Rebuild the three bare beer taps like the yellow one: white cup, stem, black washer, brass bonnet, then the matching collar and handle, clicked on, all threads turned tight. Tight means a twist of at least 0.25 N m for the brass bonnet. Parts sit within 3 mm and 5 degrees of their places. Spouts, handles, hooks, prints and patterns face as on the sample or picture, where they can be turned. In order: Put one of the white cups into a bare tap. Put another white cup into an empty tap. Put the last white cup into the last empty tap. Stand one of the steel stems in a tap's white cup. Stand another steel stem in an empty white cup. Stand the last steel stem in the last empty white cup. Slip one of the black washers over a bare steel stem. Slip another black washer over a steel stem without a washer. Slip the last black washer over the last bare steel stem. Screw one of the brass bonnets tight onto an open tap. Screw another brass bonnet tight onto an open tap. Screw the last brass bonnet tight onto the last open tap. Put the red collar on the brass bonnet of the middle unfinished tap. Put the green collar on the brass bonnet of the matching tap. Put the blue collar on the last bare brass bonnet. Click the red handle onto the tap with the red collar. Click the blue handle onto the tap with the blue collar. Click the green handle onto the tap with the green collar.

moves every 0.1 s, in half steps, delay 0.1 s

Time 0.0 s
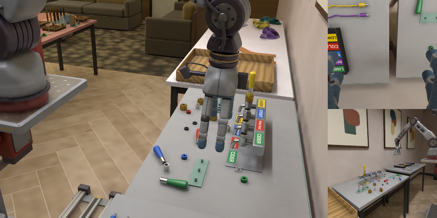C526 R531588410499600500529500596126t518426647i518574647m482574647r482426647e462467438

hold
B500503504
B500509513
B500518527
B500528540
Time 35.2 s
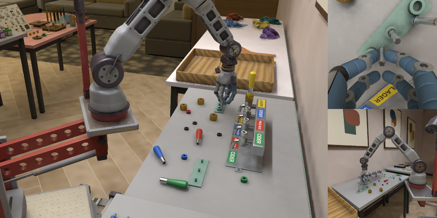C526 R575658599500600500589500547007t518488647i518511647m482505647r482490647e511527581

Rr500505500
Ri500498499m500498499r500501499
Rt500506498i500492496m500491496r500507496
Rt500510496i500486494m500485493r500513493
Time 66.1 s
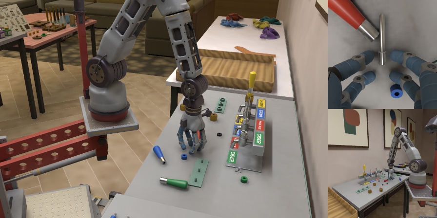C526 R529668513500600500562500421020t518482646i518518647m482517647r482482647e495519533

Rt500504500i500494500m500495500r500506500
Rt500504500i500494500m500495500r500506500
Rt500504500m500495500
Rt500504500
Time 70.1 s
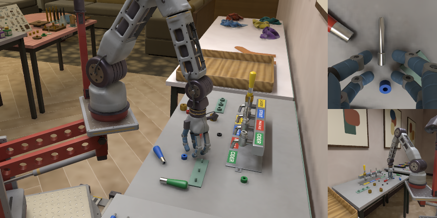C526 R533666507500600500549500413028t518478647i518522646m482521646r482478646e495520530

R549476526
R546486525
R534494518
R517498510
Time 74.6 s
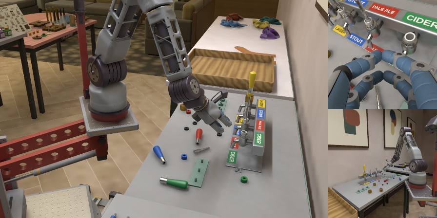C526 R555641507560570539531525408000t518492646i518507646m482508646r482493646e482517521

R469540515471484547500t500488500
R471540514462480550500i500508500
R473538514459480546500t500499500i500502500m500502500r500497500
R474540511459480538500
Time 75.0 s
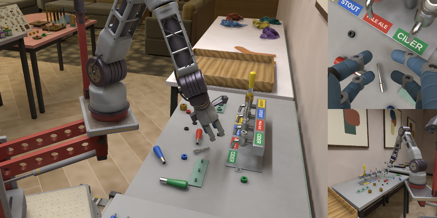C526 R547651510528592526535515408029t518478647i518522647m482522646r482478647e486516530

R472542512461480533500
R475540513468484527500
R480536510479488520500
R489524505489494513500
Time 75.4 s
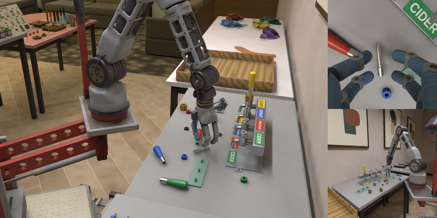C526 R540659512504600503546500411028t518478647i518522647m482522646r482478647e493518535

R494510502
hold
hold
hold
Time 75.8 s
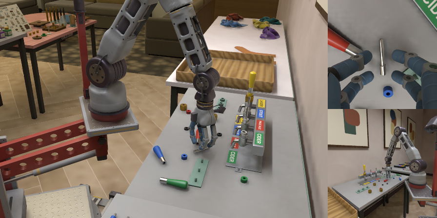C526 R539662512500600500547500412028t518478647i518522647m482522646r482478647e495518535

hold
hold
R501500502
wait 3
R498516501500496500500t500503500i500497500m500498500r500502500
R498530499500494500500t500502499i500497499r500503499
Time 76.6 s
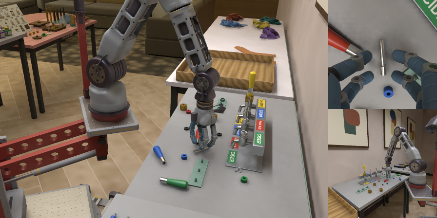C526 R539662512500600500547500412028t518478647i518522647m482522646r482478647e496519535

R499532498t500506499i500492498m500492498r500508498
R500526500t500502500i500498500m500498500r500502500
R500516500t500502499i500496499m500496499r500503499
Rt500506498i500491497m500491497r500508497
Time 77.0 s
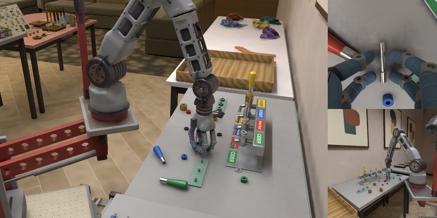C526 R539668512500600500549500413018t518482646i518517646m482517646r482483645e499521533

R500500500t500499501i500502501m500501501r500499501
hold
Ri500506502m500506502
hold
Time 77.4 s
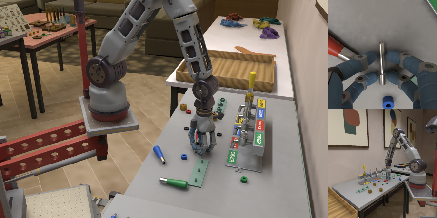C526 R539668512500600500549500413018t518483646i518517646m482517646r482483646e499522533

R500502500t500498500r500498501
R500504500r500498501
Rr500497501
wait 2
Rt500503500i500497500m500497500r500502500
Rt500504500i500496500m500496500r500504500
R500502500t500504500i500496500
Rt500504500i500496500m500496500r500504500
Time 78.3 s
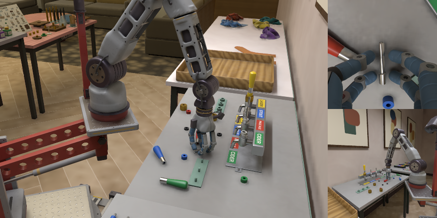C526 R539668512500600500549500413016t518484646i518516646m482516646r482485646e500522533

Rt500504500i500496500m500496500r500504500
Rt500504500i500496500m500496500
Rt500504500i500495500m500499500r500499500
Rt500504500i500495500m500501500r500499500
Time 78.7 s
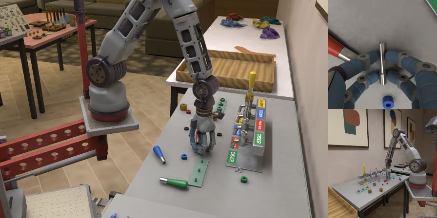C526 R539668512500600500549500413006t518489646i518511646m482513647r482487646e499522533

Rt500504500i500495500
Rt500501499i500497499m500496499r500504499
Rt500505497i500492496m500490497r500509497
Rt500507496i500489494m500487495r500512495
Rm500489496r500511496
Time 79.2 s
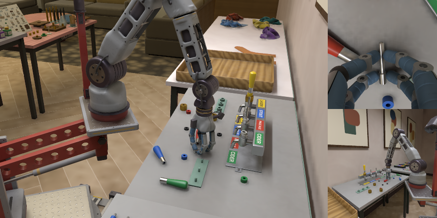C526 R539668512500600500549500413003t518490646i518509647m482512646r482487646e499522533

Rm500490496
Ri500491496
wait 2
R500496500
R500490500
R500486500t500504499i500495498m500492497r500508497
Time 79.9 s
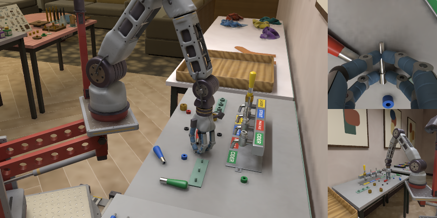C526 R539667512500600500549500413000t518494644i518505644m482509645r482491645e499521533

R500486500t500501500m500496498r500504498
R500490500t500501500m500497499
Rt500503499i500495498m500496499r500504499
Rt500504498i500493497m500495498r500505498
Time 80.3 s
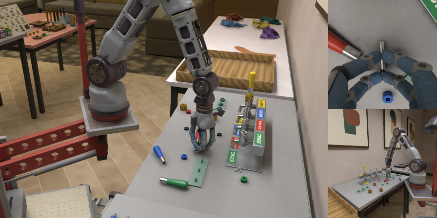C526 R539665512500600500549500413000t518493645i518505645m482506644r482493644e497520534

Rt500500501i500501502m500502502r500498502
R500496500t500495501i500507502m500506502r500494502
R500474500t500494501m500507502r500494502
R500454500m500505501
R500464500i500503500
hold
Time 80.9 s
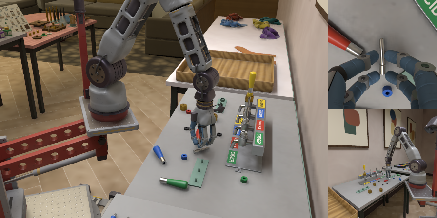C526 R539659512501600500549499413009t518487646i518512647m482513646r482488646e492517536

hold
hold
Rt500497501i500503501m500503501r500496501
Rt500482505i500518505m500518505r500482505
Rt500462505i500540505m500540505r500460505
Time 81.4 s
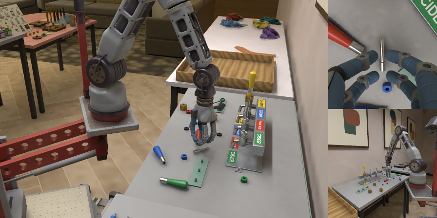C526 R539658512500600500549500413018t518482648i518517648m482517648r482483648e492517536

Rt500450501i500553500m500553500r500448500
Rt500456496i500546496m500546496r500454496
Ri500528494m500528494
hold
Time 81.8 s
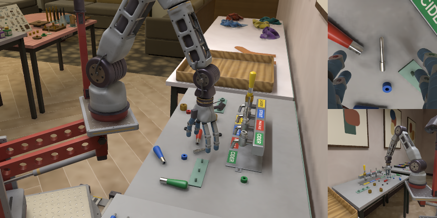C526 R539658512500600500549500413125t518429648i518570648m482570648r482430648e492517536

hold
Rt500499499r500499499
Rt500508499i500497500m500497500r500503499
Rt500512499i500493500m500493500r500507499
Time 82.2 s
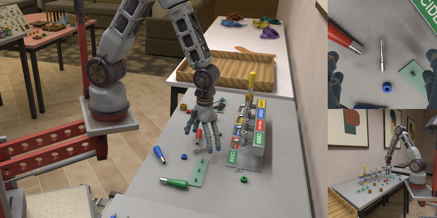C526 R539658512500600500549500413126t518426647i518574647m482574647r482426647e492517536

Rt500512500i500490500m500490500r500510500
Rt500509500i500490500m500489500r500510500
Rt500506500i500490500m500489500r500510500
Rt500505500i500489500m500489500r500511500
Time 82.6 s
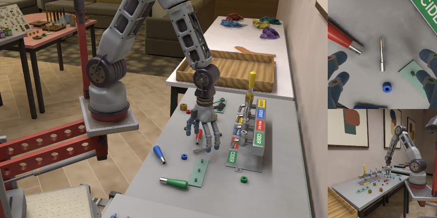C526 R539658512500600500549500413103t518442647i518561647m482560647r482439647e492517536

Rt500504500i500489500m500489500r500511500
Rt500505500i500489500m500489500r500511500
Rt500506500i500489499m500489498r500511498
Rt500507500i500489494m500489494r500512494
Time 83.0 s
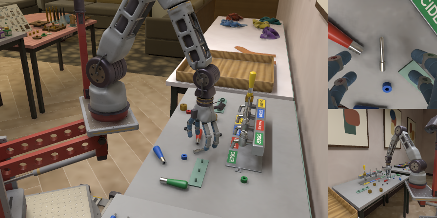C526 R539658512500600500549500413084t518448647i518548647m482547647r482452646e492517536

Rt500507500i500489490m500489489r500512490
Rt500508498i500489487m500489487r500511487
Rt500508494i500490489m500490489r500510489
Rt500509491i500490493m500490494r500510493
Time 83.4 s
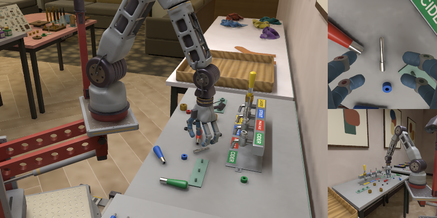C526 R539658512500600500549500413059t518458645i518533634m482532633r482468633e492517536

Rt500509488i500489497m500490497r500510497
Rt500509489i500491499m500494499r500506499
Rt500509493m500495500r500505500
Rt500508497i500496500m500495500r500505500
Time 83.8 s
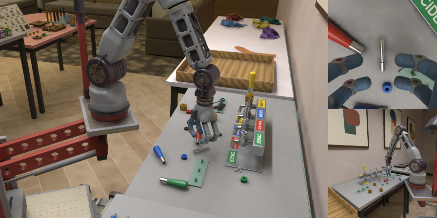C526 R539658512500600500549500413037t518469632i518523631m482524631r482476631e492517536

Rt500507499m500496500r500504500
Rt500506500
Rt500506500
Rt500502499i500497499m500497499r500502499
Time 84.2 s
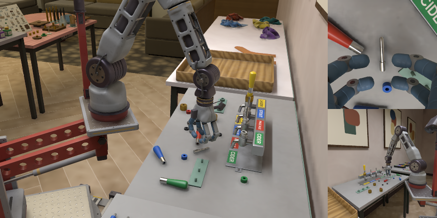C526 R539658512500600500549500413027t518477631i518520631m482520631r482480631e492517536

Rt500500499i500499500m500499500r500500501
Rt500499500r500501500
Rt500502500i500501500m500501500r500499500
hold
Rt500502500m500501500
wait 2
R512512505
R524526510t500502500i500496499m500497499r500503499
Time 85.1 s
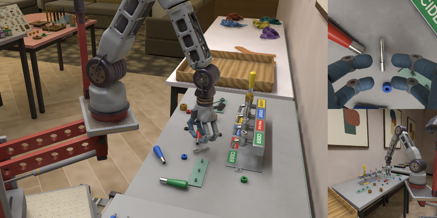C526 R539658512500600500549500413024t518480630i518520631m482520630r482480630e492517536

R519542509t500501500i500499500m500499500r500501500
R507550504
R502550501t500502499i500497499m500496499r500504499
R501542502t500499500i500499500m500500501r500500501
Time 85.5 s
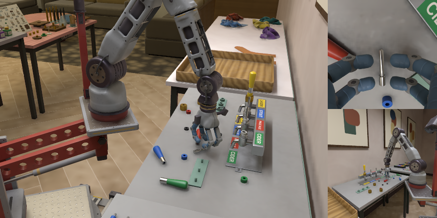C526 R542668514500600500549500413021t518481630i518518630m482518630r482481630e502523533

R500524500t500502500i500496499m500497499r500503499
R500508500t500500501i500501501m500501501r500500501
hold
hold
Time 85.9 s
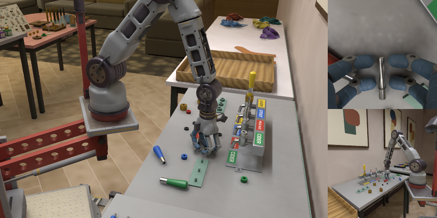C526 R542672514500600500549500413019t518482631i518517631m482517631r482483631e504525532

hold
R500502500
hold
hold
R500502500
R500504500
Rr500499500
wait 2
Rt500504500i500496500m500497500r500503500
Rt500505500i500495500m500495500r500504500
hold
Rt500503500i500495500m500495500r500504500
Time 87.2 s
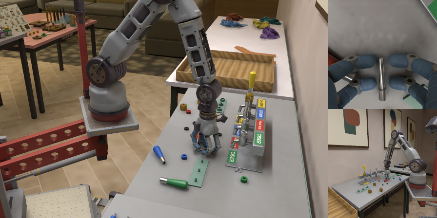C526 R542673514500600500549500413012t518486630i518514630m482514630r482485630e504525532

Rt500503500i500495500m500495500r500504500
Ri500495500r500504500
Rt500503501i500495501m500496501r500504501
Rt500499500i500499500m500499500r500501500
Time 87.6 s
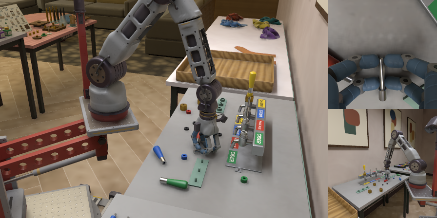C526 R542673514500600500549500413005t518489630i518510630m482510630r482488630e504525532

Rt500501499i500497498m500496498r500504498
Rt500502498i500496497m500495497r500504497
Rm500496497
hold
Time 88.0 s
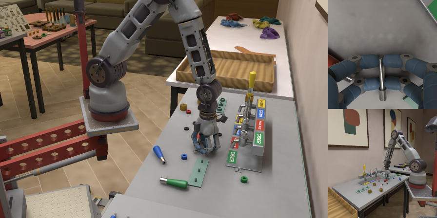C526 R542673514500600500549500413004t518489630i518509630m482509630r482489630e504525532

hold
R500494500
R500486500i500497498
R500480500t500501499
R500480500m500497499
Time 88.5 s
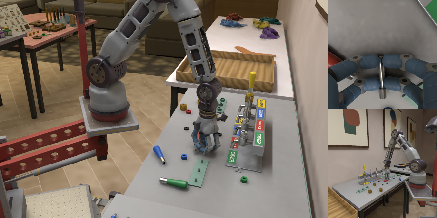C526 R542671514500600500549500413003t518489630i518508630m482509629r482490629e503524533

hold
R500496500501500502500
hold
hold
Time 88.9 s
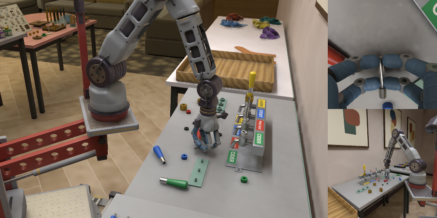C526 R542669514500600500549500413003t518489629i518508630m482509630r482490630e502523534

R501474498498500494500
R507446496497502488500
R518420489506508478500
R526410482519516470500
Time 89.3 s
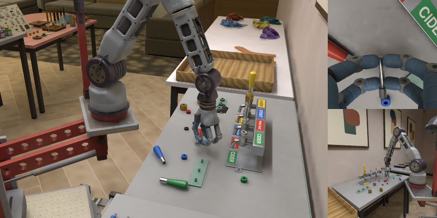C526 R545659513509600501547497412003t518489629i518508630m482509630r482490630e493517536

R526422481530518465500
R526444482536518465500
R526456482538518465500
R527458484540516458500
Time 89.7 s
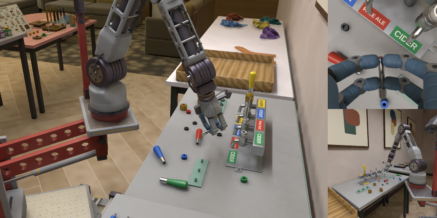C526 R551644509535591522534509406003t518489629i518508630m482509630r482490630e482513532

R528462482540518450500
R530464481536520442500
R533466483532524435500
R535468484523528432500
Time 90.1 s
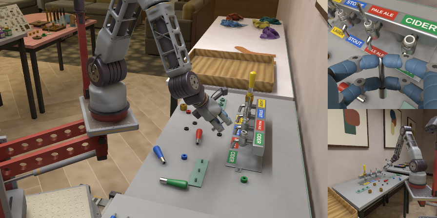C526 R559635506572560535527523406003t518489629i518508630m482509630r482490630e481517521

R537472484512532430500
R541476485496536433500
R544480486483540436500
R544488488478534450500
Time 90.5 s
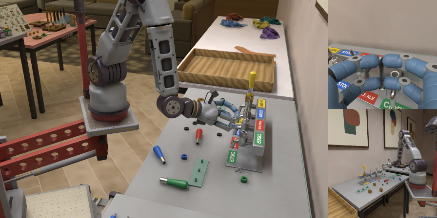C526 R568628502596521516514514402003t518489629i518508630m482509630r482490630e486523514

R544498488478524466500i500498499
R531500494487512483500
hold
R502500501499500498500
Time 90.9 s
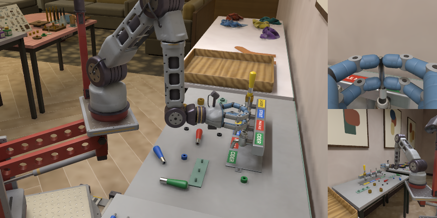C526 R575627499600502500500500400003t518489629i518508630m482509630r482490630e499532511

hold
hold
R499506502
R499512502
